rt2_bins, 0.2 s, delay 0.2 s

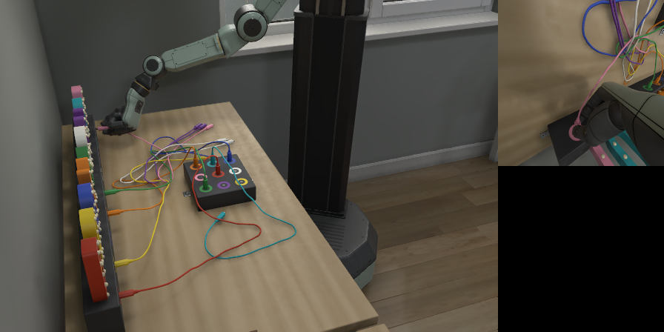R 402 -668 60, 20 -89 -40, 63 43 -65, 0, tips 20 44 148, 21 71 151, 8 54 76, -14 51 68. Base. Camera 1710 186 840, -82 -22 -53, -26 97 -1

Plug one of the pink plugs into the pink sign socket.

0 129 127 128 128 128 128 255 129 131 127 129 126 127 128 128 128 128 129 127 128 128 128
